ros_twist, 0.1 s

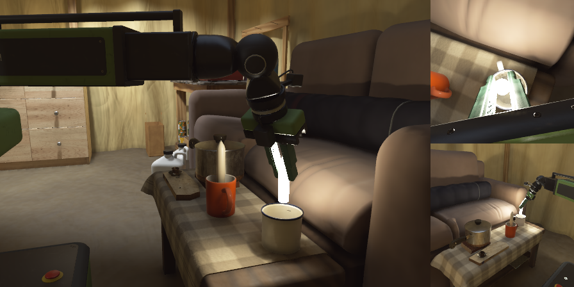R 704 -191 164, 40 26 -88, 54 -84 0, 20. Camera 369 -776 359, 29 94 -20, 95 -30 0

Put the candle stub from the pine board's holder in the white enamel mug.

twist: {linear: {x: 0.001, y: 0.001, z: -0.100}, angular: {x: -0.01, y: 0.02, z: 0.00}}
gripper: {position: 0.000}
